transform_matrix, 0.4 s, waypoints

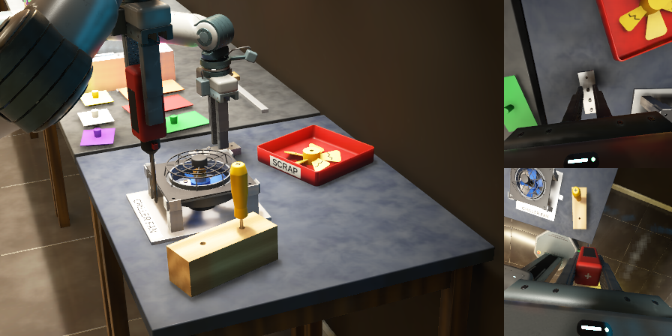R 367 -333 357, 1 0 -100, 17 -99 0, 42. L 653 237 36, 0 0 -100, 12 -99 0, 23. Base. Camera 135 -1433 777, 30 85 -42, 94 -35 -3
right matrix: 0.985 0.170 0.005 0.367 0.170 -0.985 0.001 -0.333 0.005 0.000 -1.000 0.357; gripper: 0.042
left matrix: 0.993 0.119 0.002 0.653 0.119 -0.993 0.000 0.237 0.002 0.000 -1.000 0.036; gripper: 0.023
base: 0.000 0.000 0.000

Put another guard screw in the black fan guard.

right matrix: 0.985 0.170 0.005 0.367 0.170 -0.985 0.000 -0.333 0.005 0.001 -1.000 0.358; gripper: 0.031
left matrix: 0.993 0.119 0.002 0.653 0.119 -0.993 0.000 0.236 0.002 0.000 -1.000 0.037; gripper: 0.000
